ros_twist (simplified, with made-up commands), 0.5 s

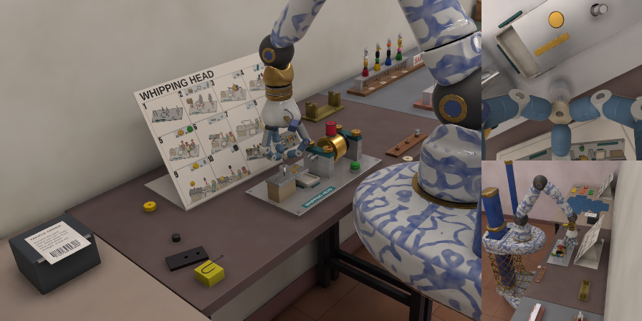R 450 47 59, 1 -1 -100, 87 50 1, 18, tips 0 -19 133, 15 8 132, -14 7 132. Base. Camera -265 811 581, 67 -59 -45, -69 -71 -9

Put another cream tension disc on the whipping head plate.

twist: {linear: {x: 0.000, y: -0.001, z: -0.015}, angular: {x: 0.00, y: 0.00, z: 0.00}}
gripper: {position: 0.003}
thumb: {thumb_x: 0.000, thumb_y: 0.000, thumb_z: 0.000}
index: {index_x: 0.000, index_y: 0.000, index_z: 0.000}
middle: {middle_x: 0.000, middle_y: 0.000, middle_z: 0.000}
cmd_vel: {linear: {x: 0.000, y: 0.000}, angular: {z: 0.000}}
